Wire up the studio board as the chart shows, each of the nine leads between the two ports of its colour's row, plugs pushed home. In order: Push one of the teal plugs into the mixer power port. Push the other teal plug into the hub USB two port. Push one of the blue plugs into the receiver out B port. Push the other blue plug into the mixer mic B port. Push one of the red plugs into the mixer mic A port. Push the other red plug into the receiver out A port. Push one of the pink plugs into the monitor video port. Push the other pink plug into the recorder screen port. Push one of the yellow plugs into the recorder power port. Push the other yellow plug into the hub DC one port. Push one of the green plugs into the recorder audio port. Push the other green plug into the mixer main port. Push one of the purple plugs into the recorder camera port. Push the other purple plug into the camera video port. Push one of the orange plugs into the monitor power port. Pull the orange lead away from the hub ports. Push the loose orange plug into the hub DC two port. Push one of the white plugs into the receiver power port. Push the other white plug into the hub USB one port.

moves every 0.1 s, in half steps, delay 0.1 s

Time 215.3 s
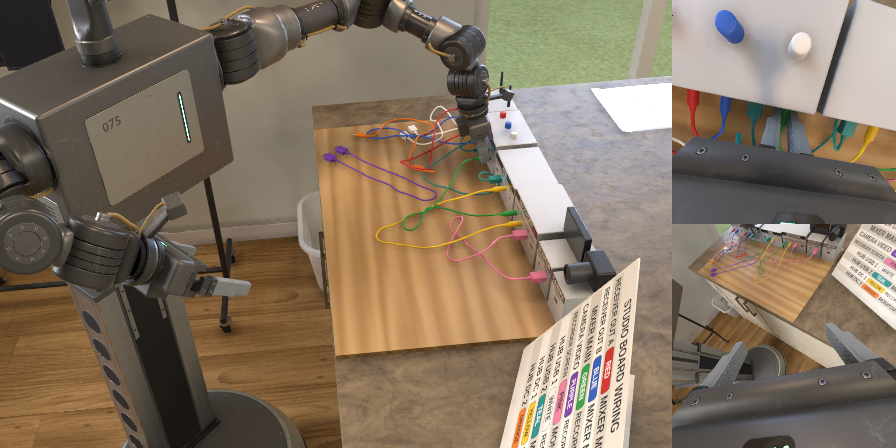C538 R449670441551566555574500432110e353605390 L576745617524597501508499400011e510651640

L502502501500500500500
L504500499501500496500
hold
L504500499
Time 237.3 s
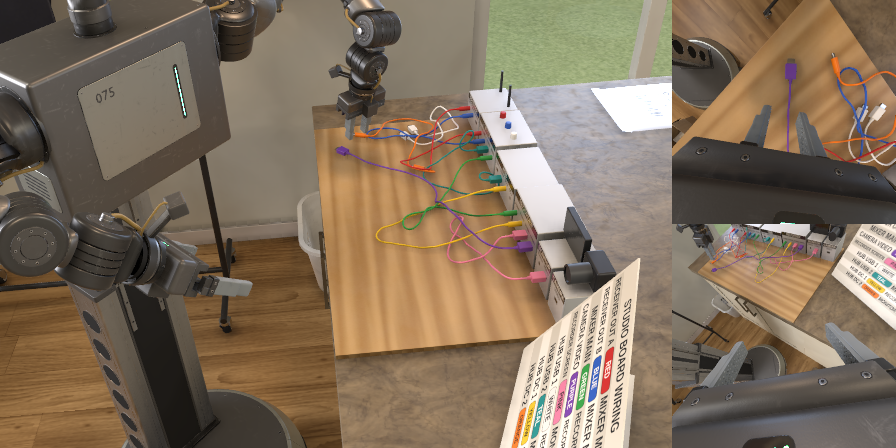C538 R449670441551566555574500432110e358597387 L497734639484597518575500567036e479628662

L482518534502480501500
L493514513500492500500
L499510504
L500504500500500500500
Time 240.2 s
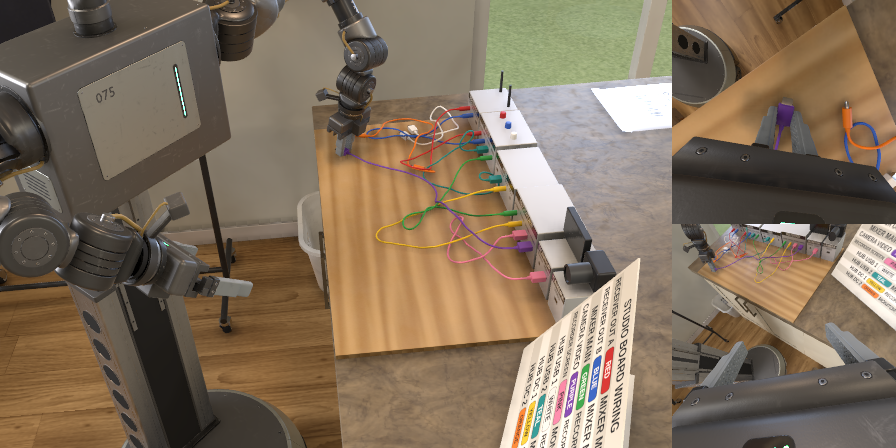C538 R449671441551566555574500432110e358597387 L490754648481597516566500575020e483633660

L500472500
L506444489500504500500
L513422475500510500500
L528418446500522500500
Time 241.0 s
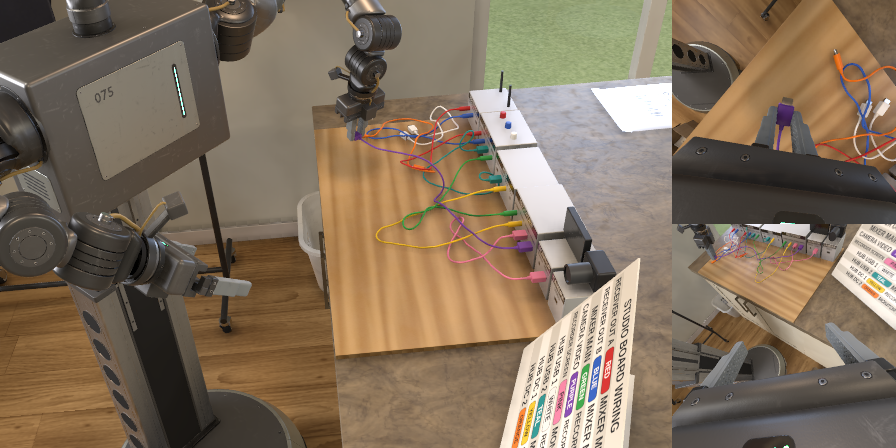C538 R449671441551566555574500432110e358597387 L502733626488597522587500550020e490632656

L529500449500522500500
L514500471500514500500
L509500475500512500500
L511500476500512500500
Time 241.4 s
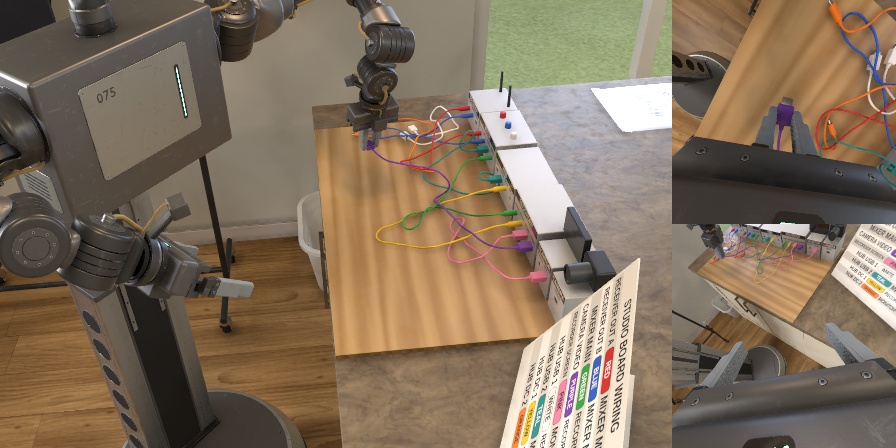C538 R449670442551566555574500432110e358597387 L506733618490597523592500538020e498635651

L516500474500510500500
L516500474500510500500
L513500475500510500500
L511502476500512500500
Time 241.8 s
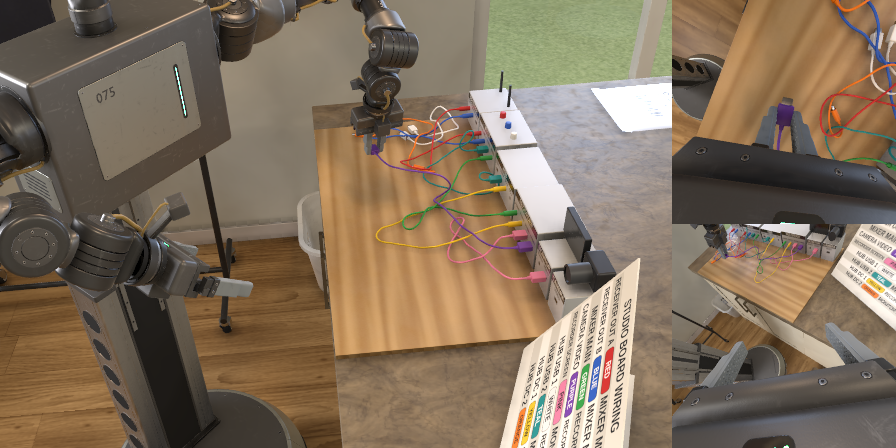C538 R450671441551566555574500432110e358597387 L510733612492597524595500531020e503638647

L511502476500510500500
L518500468500514500500
Re500502500 L526498456500518500500e542502460
L531498447500522500500e551494446
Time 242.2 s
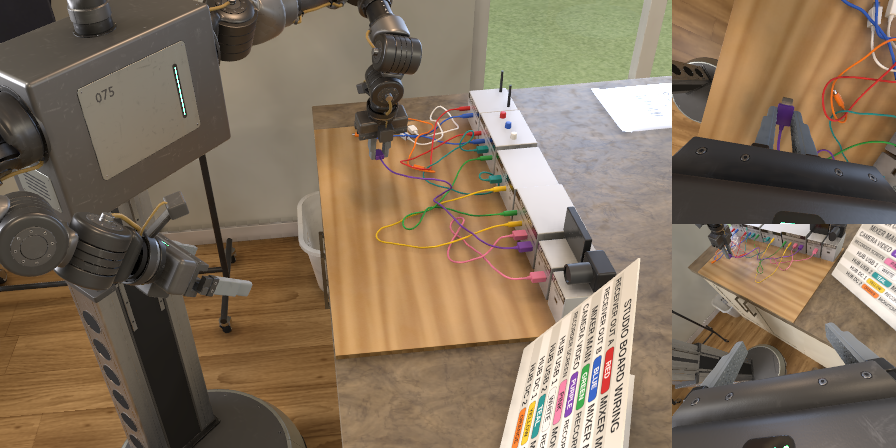C538 R449670442551566555574500432110e358597387 L512733607494597524598501522020e508640642

L537496437501526498500
L541496432503530499500
L547500415502538501500e566488409
L559500392500548500500e570484385
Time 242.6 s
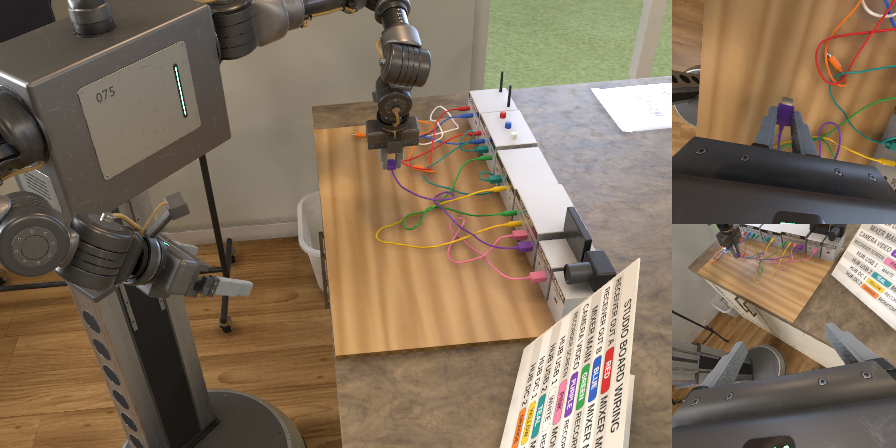C538 R449671441551566555574500432110e358597387 L521733592499597526600500501020e521638627

L570498374498554499500e569478370
L572498368500556500500e556480371
L571498370500556500500e541486377
Re497500501 L569500370498556499500e531492382
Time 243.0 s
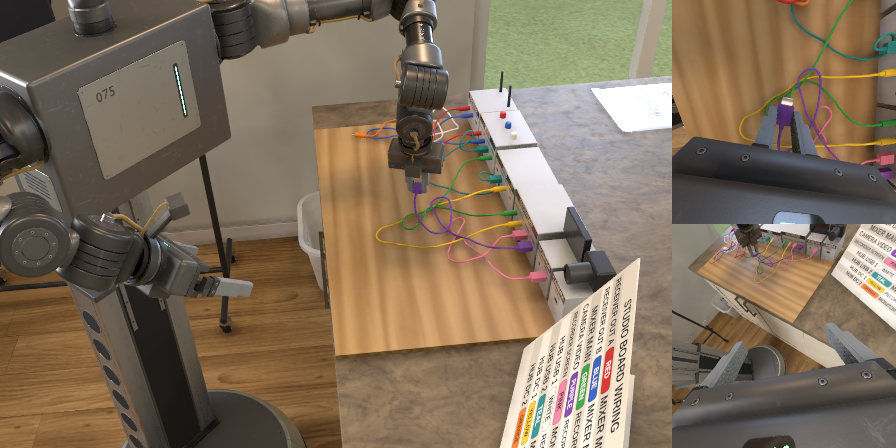C538 R449671441551566555574500432110e358597387 L535733566509597524592501462020e533634599

L569500372499556497500e521492387
L571500372499556497500
L571500372501556498500
L571500370500556500500
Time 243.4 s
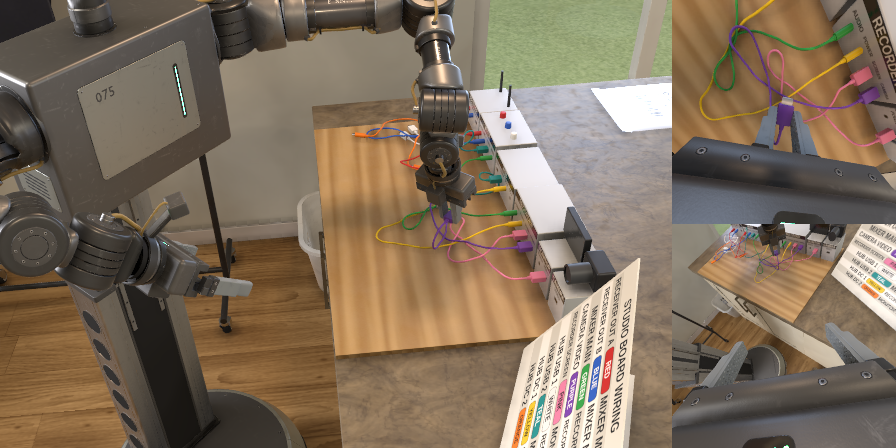C538 R449671442551566555574500432110e358597387 L550733540518596519570501429020e536633576

L572500368498556499500
L571500370498556499500e490500403
L571500372499556497500e483502397
L569498376499554497500e477506396
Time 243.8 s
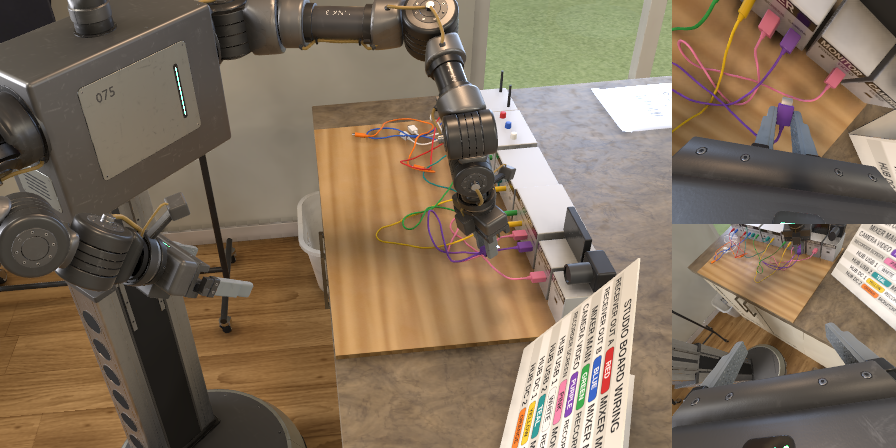C538 R449671441551566555574500432110e358597387 L565733512524597510537501407020e533634554

L561504394499546497500
L553508415498538499500
L544520448498524499500
L534534476498512499500
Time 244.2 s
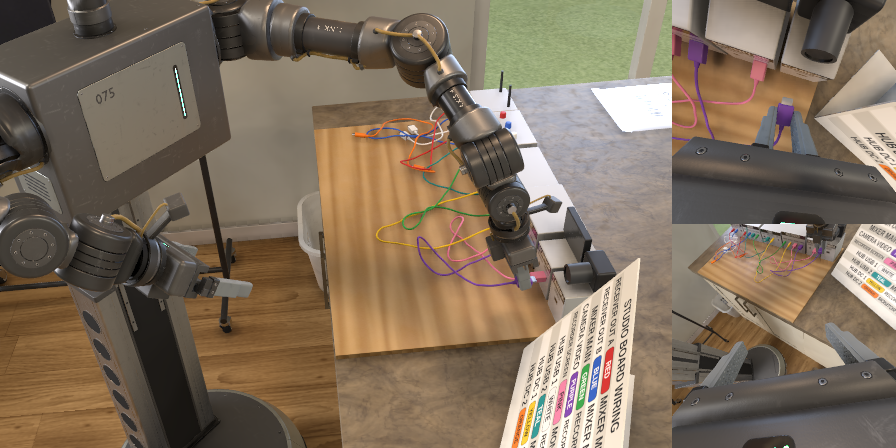C538 R449671441551566555574500432110e358597387 L575735494526597503510501400021e528639537

L529542495499504497500
L527544503
L520534505
L512524502
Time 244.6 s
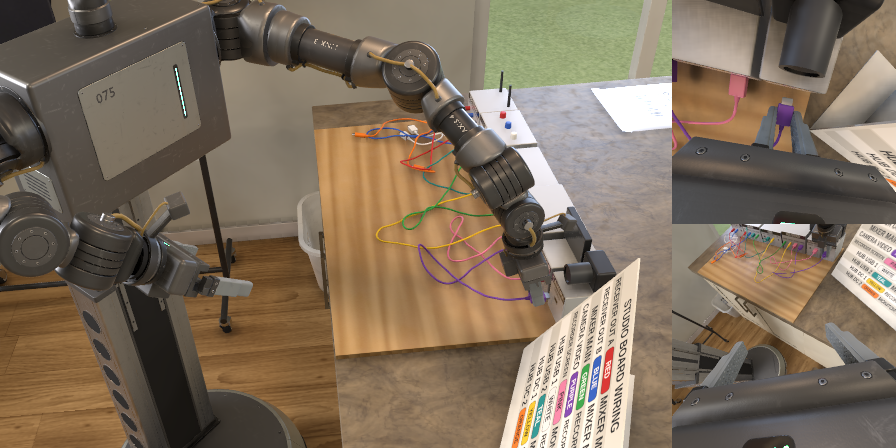C538 R449671442551566555574500432110e358597387 L581743493526596502508500400021e525648532

L506510502500500500500
hold
hold
hold
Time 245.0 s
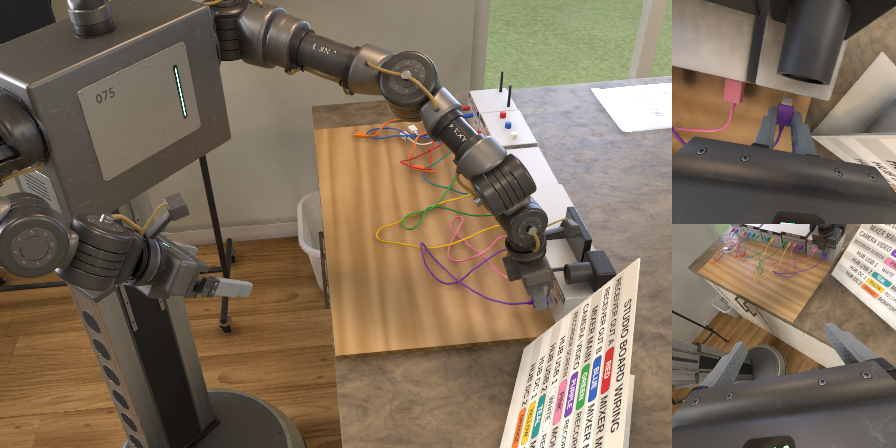C538 R449671441551566555574500432110e358597387 L581744493526596502508500400021e524649531

hold
hold
L499502502
hold
hold
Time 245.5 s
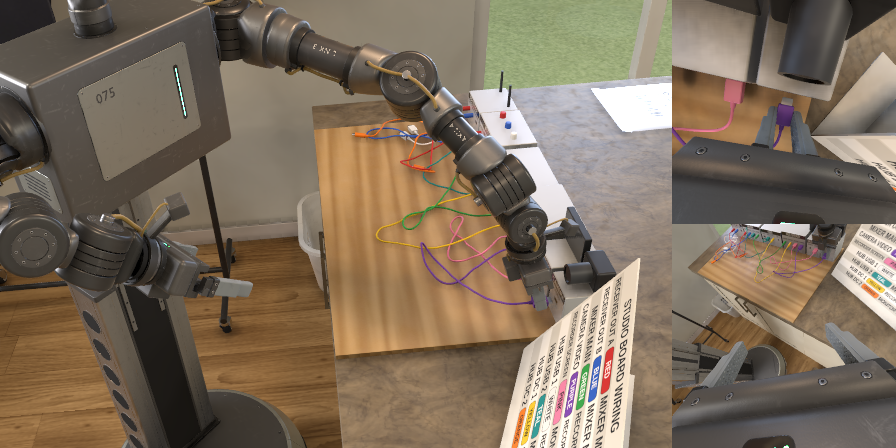C538 R449671441551566555574500432110e358597387 L581744494526596502508500400021e524649532

hold
L500498500500500500490e499512502
Le499520504
Le499524504
Le497524503
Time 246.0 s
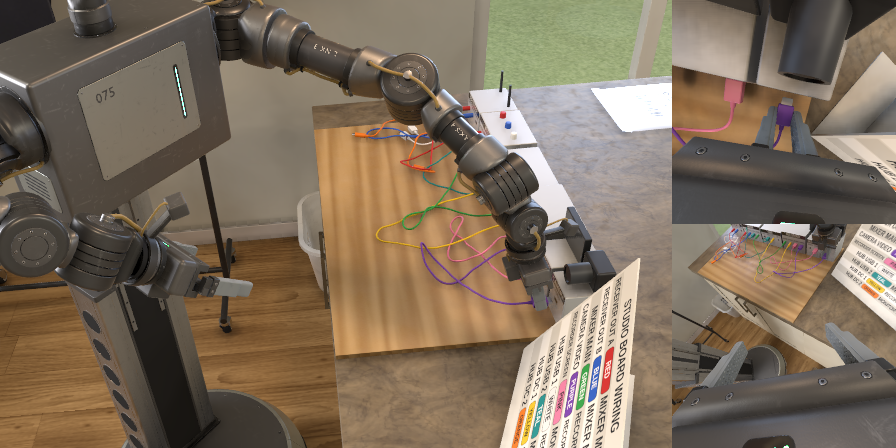C538 R449671441551566555574500432110e358597387 L581744493527596502508500400020e524652532

hold
Le496520501
hold
Le497520503
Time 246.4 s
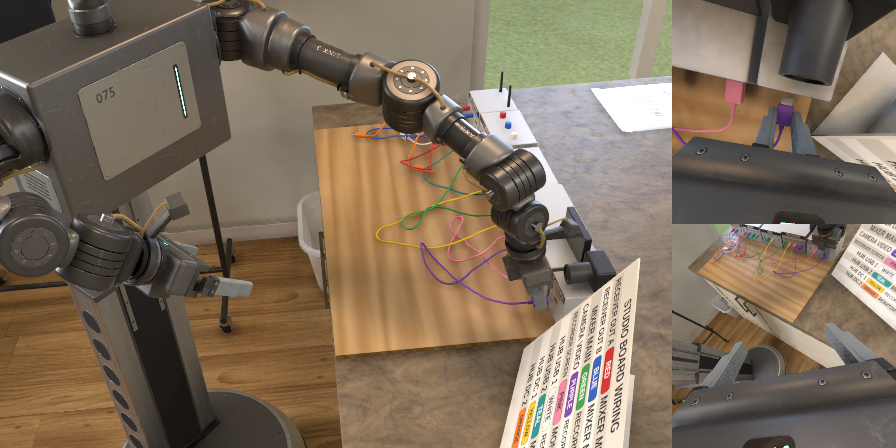C538 R449671441551566555574500432110e358597387 L581744494526596502508500400020e523656533

hold
Le499518508
hold
L499502502e500520511
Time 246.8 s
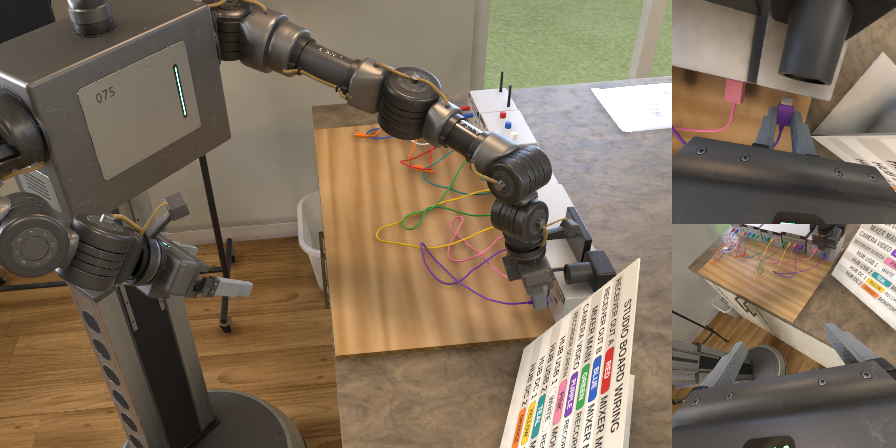C538 R449671441551566555574500432110e358597387 L581744494526596502508500400020e523659534

Le501520515
Le502526520
Le502520518
Le500522517
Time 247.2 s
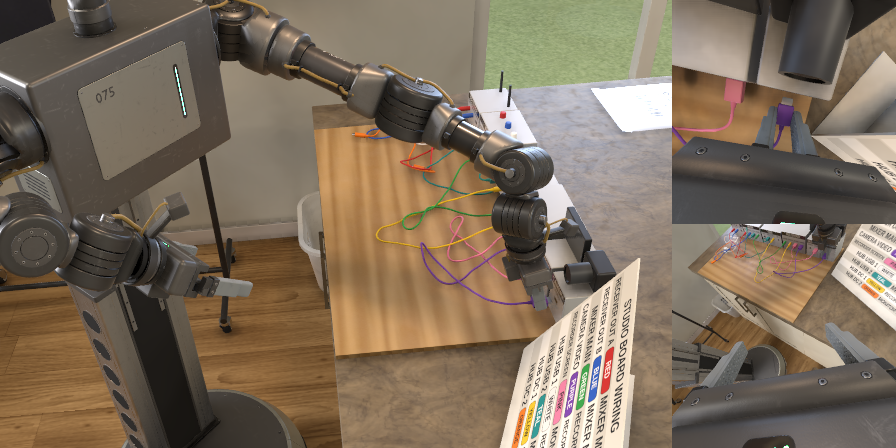C538 R449671441551566555574500432110e358597387 L581744494526596503508500400020e523664537

Le498526516
Le496530518
Le494534517
Le492534516
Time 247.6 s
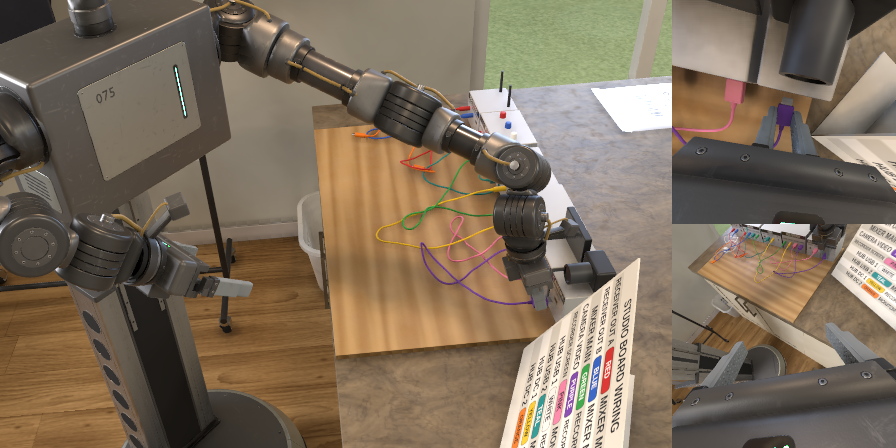C538 R449670441551566555574500432110e358597387 L581744494526596502508500400020e523669540

Le489538513
Le487538512
Le485540512
L503500499
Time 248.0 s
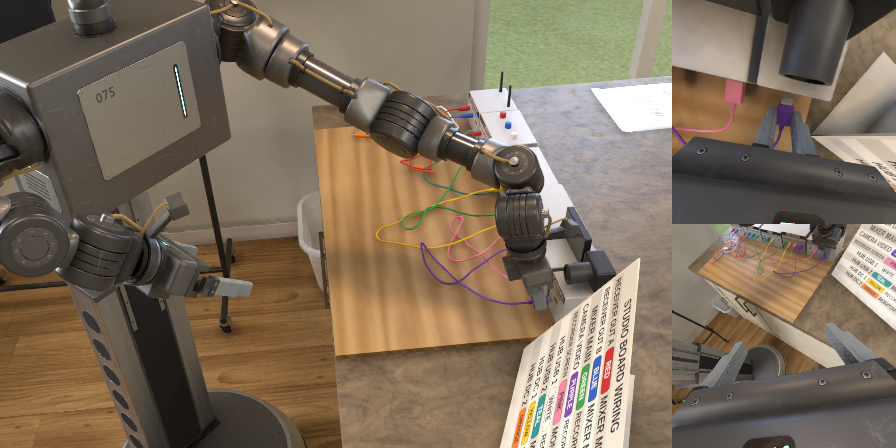C538 R449671441551566555574500432110e358597387 L581744494526596502508500400020e520677543

L506500500e494512500
L509500499
L508502501
L511500500
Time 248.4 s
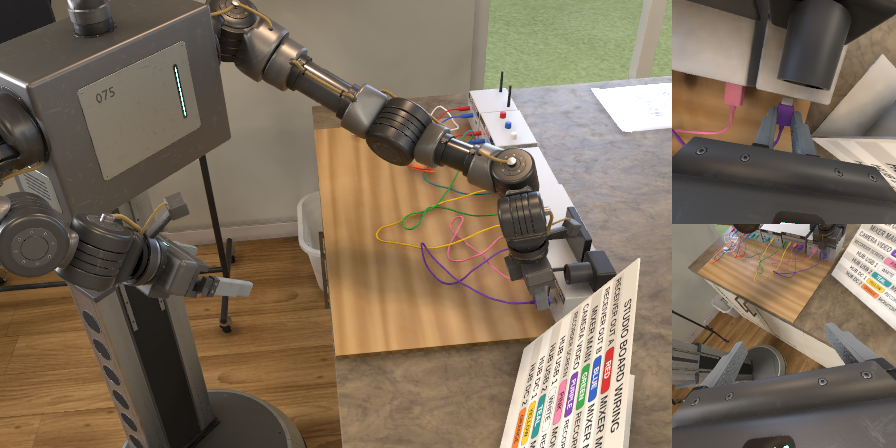C538 R449671441551566555574500432110e358597387 L583744494526596502508500400020e520678542

L511498500
L511500500
L515500501
L516500502
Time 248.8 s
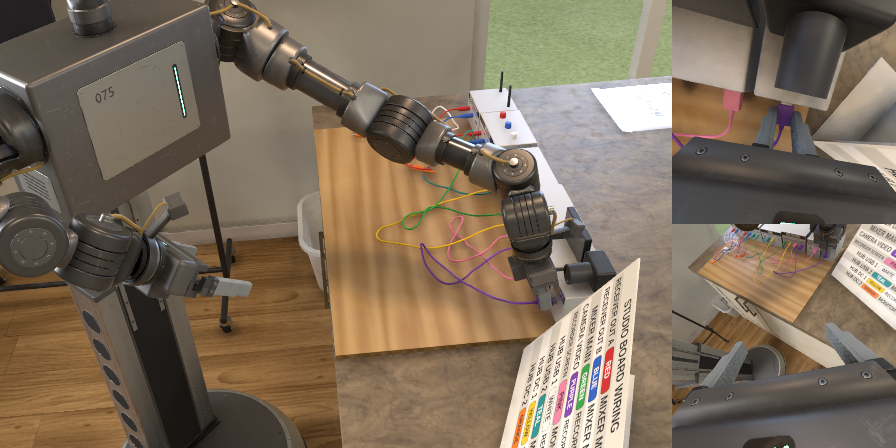C538 R449670441551566555574500432110e358597387 L584744494526597502508500400020e520675541

L518500502
L520500503
L523500502
L523500502
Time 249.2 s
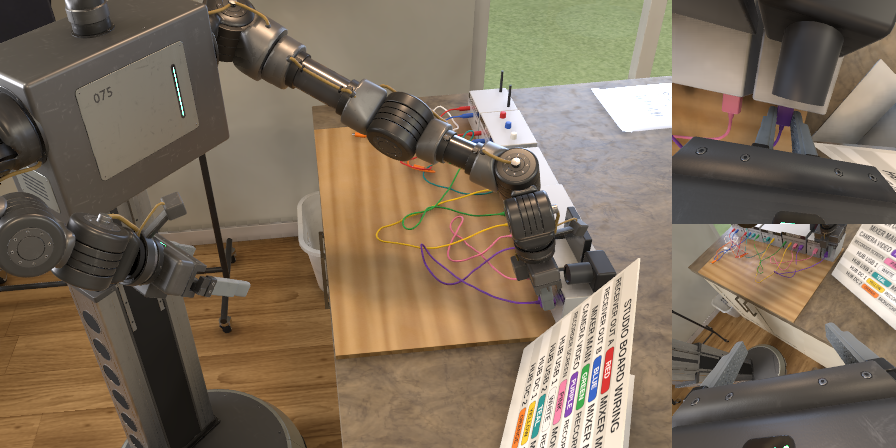C538 R449670441551566555574500432110e358597387 L586744494525597502507500400020e521673540

L504502501499500497500
hold
hold
hold
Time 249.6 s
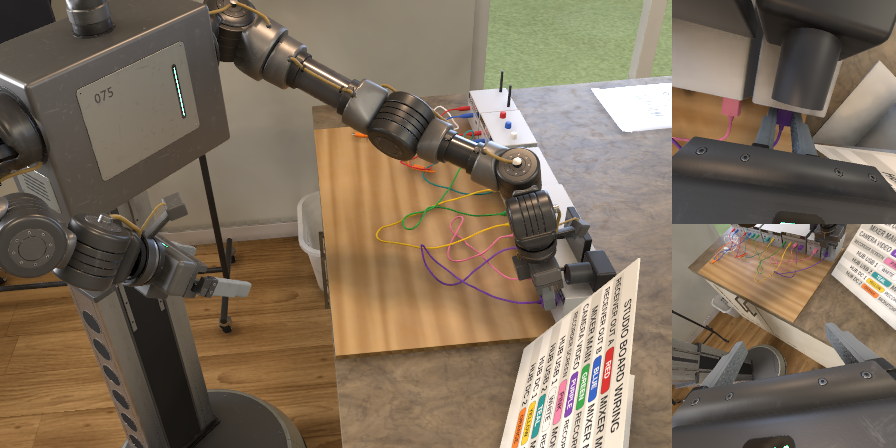C538 R449671441551566555574500432110e358597387 L586744494525597502507500400020e521674541

hold
hold
L499500502501498498500
L496500501
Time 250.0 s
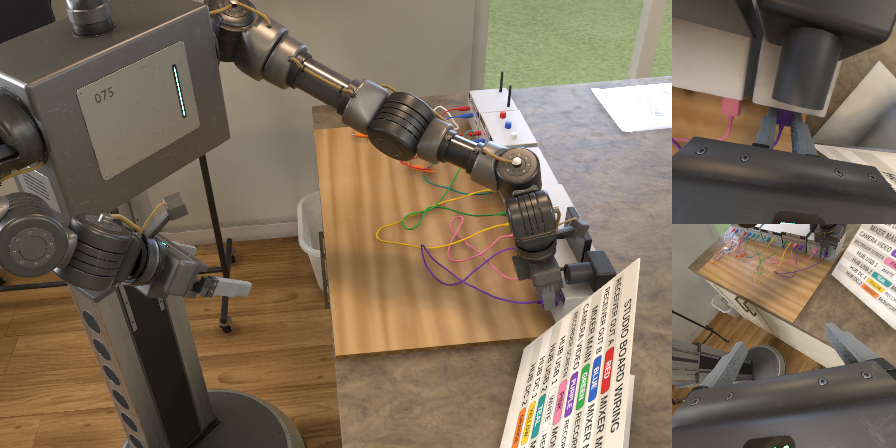C538 R449671441551566555574500432110e358597387 L586744494526597502507500400020e520675541

L494500500
hold
hold
L498498499500500500500
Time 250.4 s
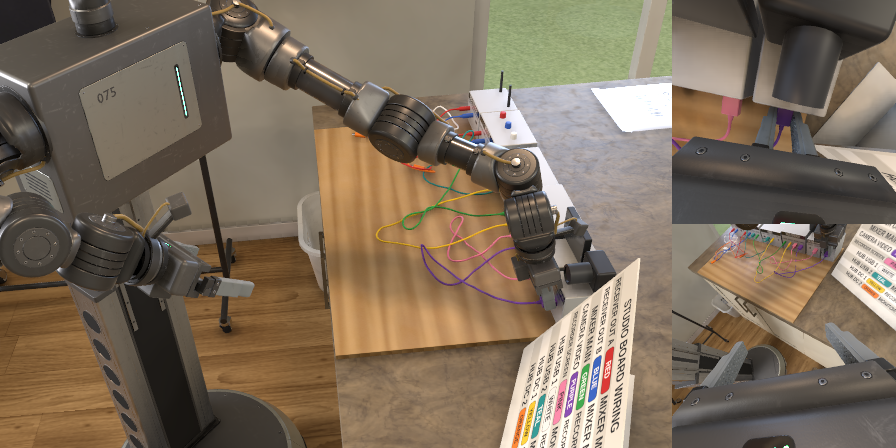C538 R450671441551566555574500432110e358597387 L586744494527596502508500400020e520676542

hold
hold
hold
L500500500
hold
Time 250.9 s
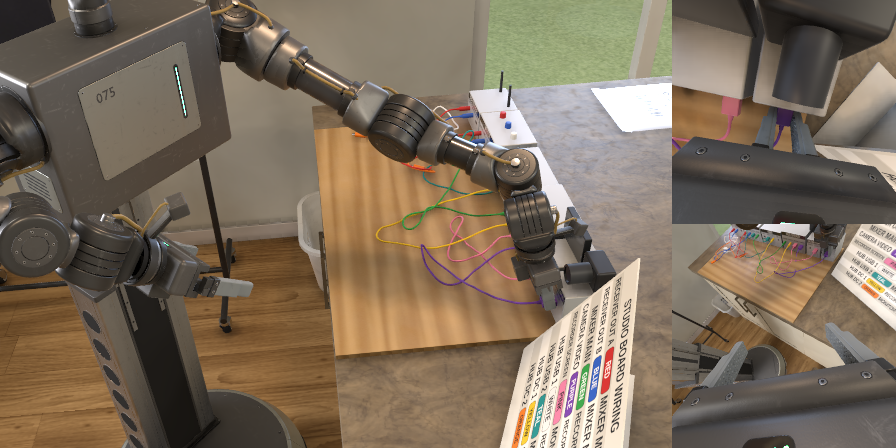C538 R449671441551566555574500432110e358597387 L586744494527596502508500400020e520675541

hold
hold
L500500500500500500510
L500500500500500500508
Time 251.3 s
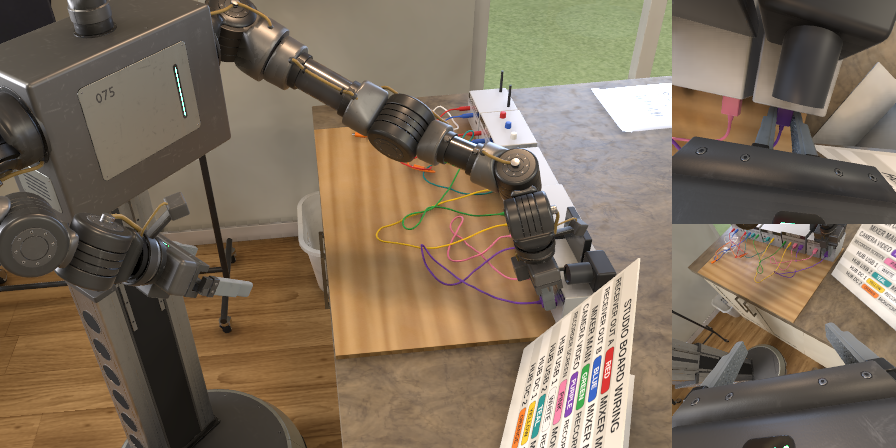C538 R449671441551566555574500432110e358597387 L586744494527596502508500400020e520675541

hold
hold
hold
L496492501
L491482501
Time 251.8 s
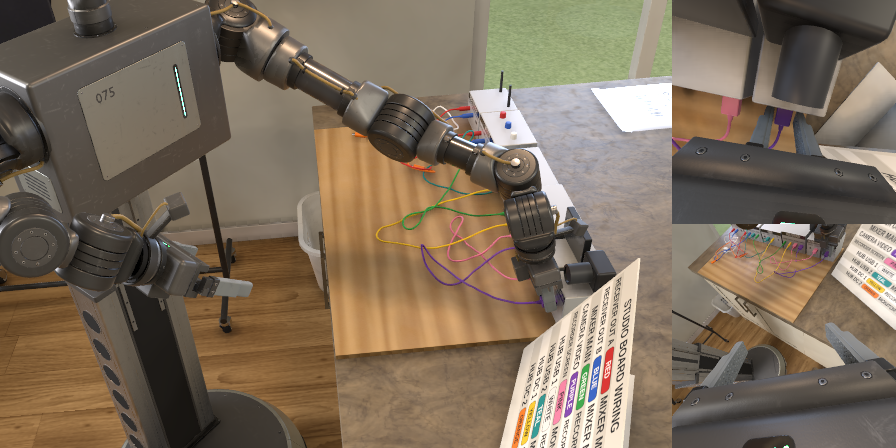C538 R449671441551566555574500432110e358597387 L585744494527596502508500400028e520675542

L487466500499500502500
L481450500
L484454498e507486498
Le511474498
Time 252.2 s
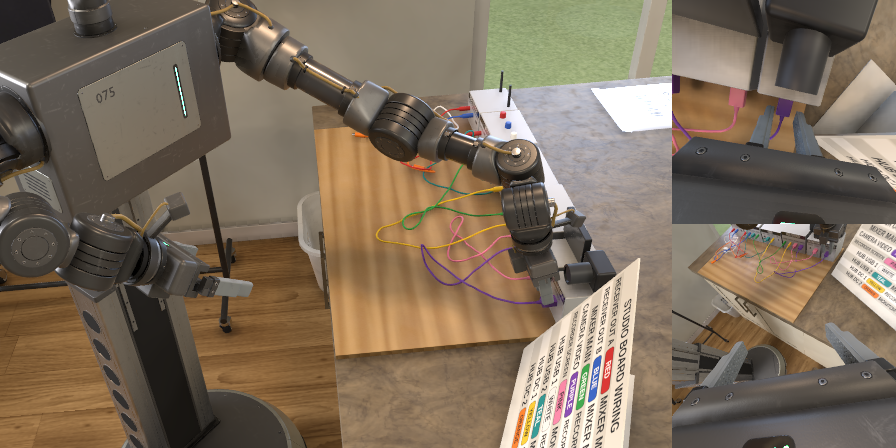C538 R449671441551566555574500432110e358597387 L582737493527596502508500400028e521675542

Le515462495
Le515458493
Le512462491
L499498502e510464491
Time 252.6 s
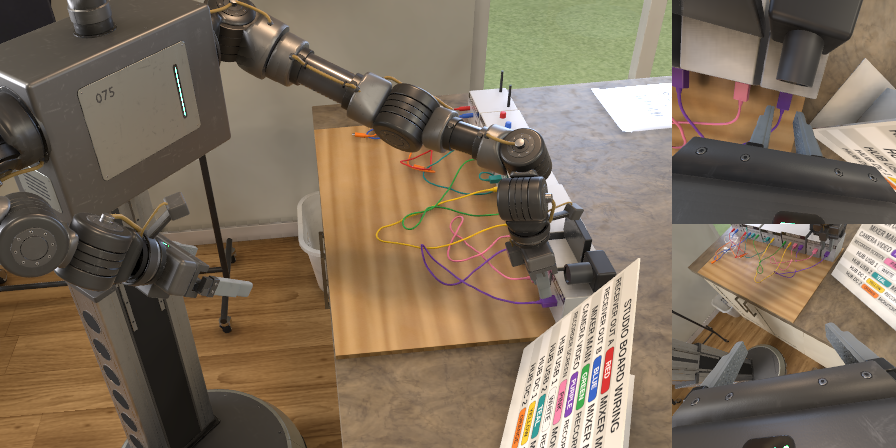C538 R449671441551566555574500432110e358597387 L582735493526596502508500400028e524667541

L497498501500500500500e508466490
Le506468489
L500498500e504472489
Le503472486
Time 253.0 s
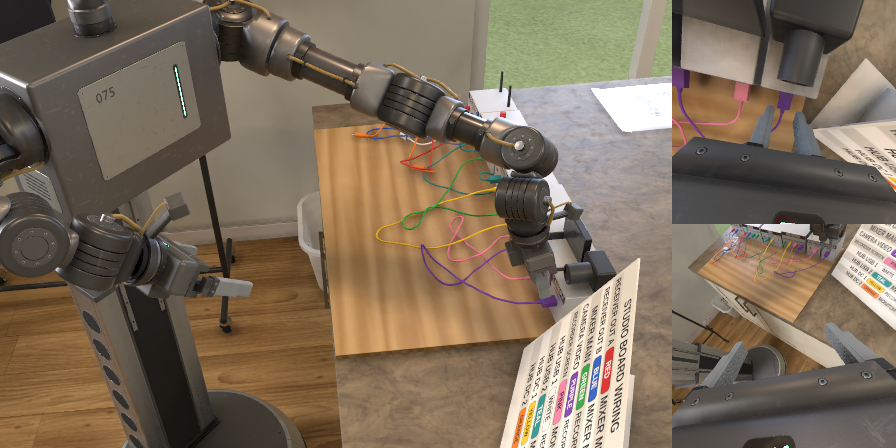C538 R449670441551566555574500432110e358597387 L582735493527596502508500400028e525661539

Le502476488
Le501478490
Le501478490
hold
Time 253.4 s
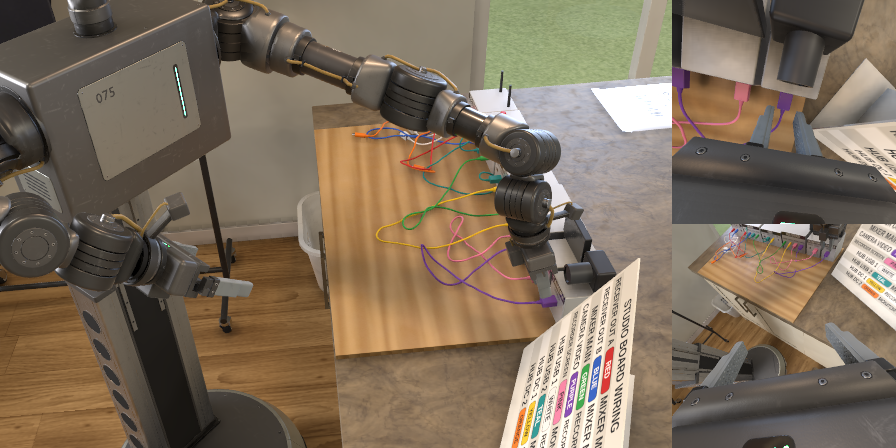C538 R449671441551566555574500432110e358597387 L582735493527596502508500400028e525656537

Le501480490
Le501478490
Le502476494
hold
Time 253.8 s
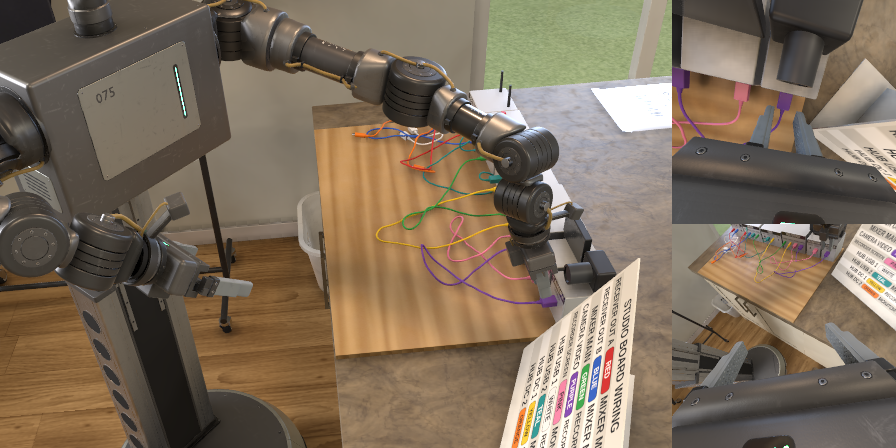C538 R449671441551566555574500432110e358597387 L582735493526596502508500400028e526652536

Le502480494
Le502474494
L487492512500494500500
L470486525500488500500e526472552
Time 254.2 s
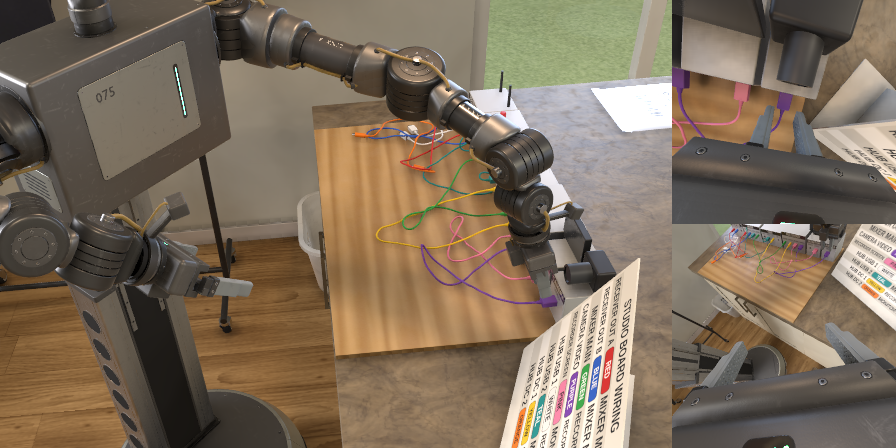C538 R449671441551566555574500432110e358597387 L582735493527596502508500400028e527648537

L457484555499476502500
L454492583499464502500
L454496607499452502500e527484597
L451498621499444502500e522464593
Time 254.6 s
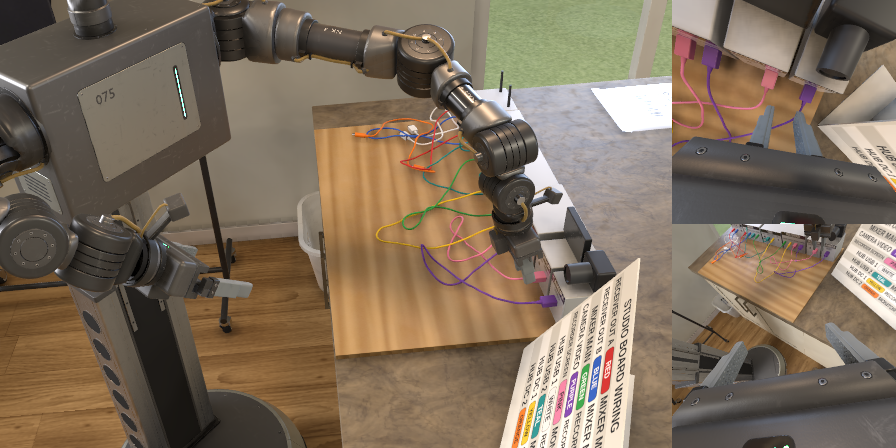C538 R449671441551566555574500432110e358597387 L573733506525597507528500404028e533644555

L448498628499442504500e518456593
L443500631499440504500e512464598
Re501502503 L443500631499440504500e505478599
Re501500503 L445500631499440504500e498478601
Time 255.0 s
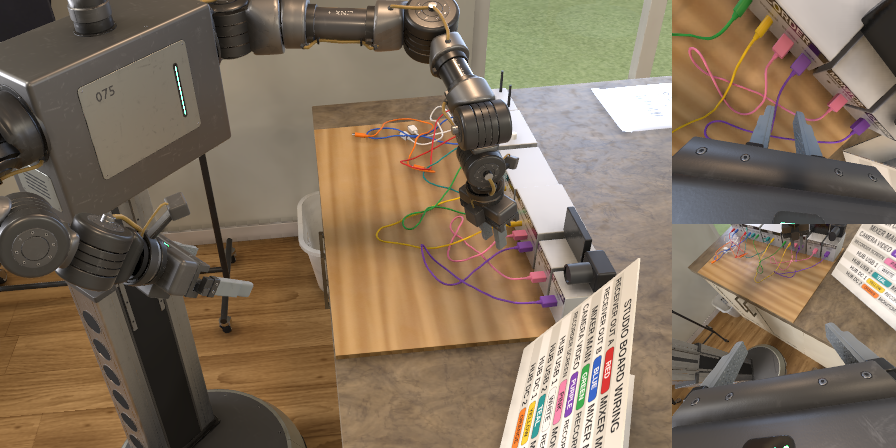C538 R449671441551566555574500432110e358597387 L562733532519597515564499424028e536637575

L447500632499440504500e490486607
L448500630499440504500e484494611
L447500632499438502500
L446500627497440501500
